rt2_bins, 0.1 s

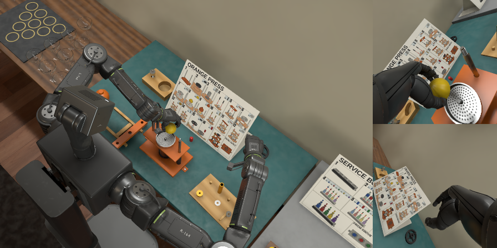R 543 -319 376, 34 24 -91, 75 52 42, 19, tips 12 18 104, 13 61 105, 5 36 62, -8 33 56, -18 33 50. L 481 10 200, 0 1 -100, -94 35 0, 44, tips 13 -8 104, 20 -65 106, 5 -64 105, -8 -34 48, -18 -35 43. Base. Camera -142 -567 1622, 41 32 -85, 68 -73 5

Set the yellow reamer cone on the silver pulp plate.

0 128 128 128 128 128 128 196 128 128 128 128 128 128 128 128 128 128 128 128 128 128 128 126 128 122 128 128 128 162 128 128 128 128 128 128 128 128 128 128 128 128 128 128 128 128 128 128
